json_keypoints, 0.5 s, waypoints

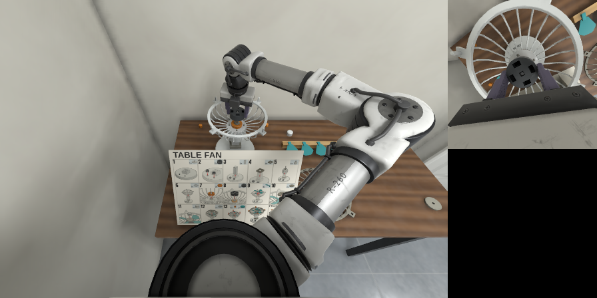R 782 -53 249, 20 -7 -98, -30 -95 0, 59. Base. Head 0 52. Camera 246 0 697, 62 0 -78, 0 -100 0
{"arm": {"points": [757.8, -45.1, 366.1, 793.9, -15.5, 248.9, 770.5, -90.4, 248.9]}, "base": [0.0, 0.0, 0.000], "head": [-0.001, 0.900]}

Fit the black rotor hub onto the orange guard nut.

{"arm": {"points": [757.7, -45.2, 353.4, 792.4, -20.2, 236.2, 771.9, -85.6, 236.2]}, "head": [-0.003, 0.898]}
